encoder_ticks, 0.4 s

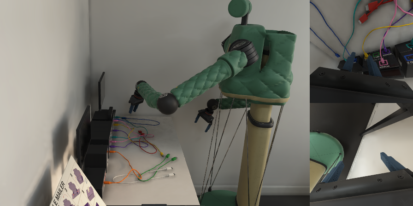R joints -48 9 -12 135 -17 -70 150, 246 -225 -5, 33 -15 -93, 68 -65 34, 110. L joints 58 31 -81 102 47 -71 42, 758 1 158, 32 -18 -93, 50 86 0, 37. Torso joints 871. Base. Camera 413 2043 889, 9 -95 -31, -99 -11 4
1499,2154,1915,3588,1856,1249,3759,110,2710,2405,1125,3213,2587,1235,2524,37,871,0,0,2048

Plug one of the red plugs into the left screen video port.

1499,2154,1915,3589,1856,1247,3759,110,2740,2456,1066,3250,2731,1302,2165,37,870,0,0,2048
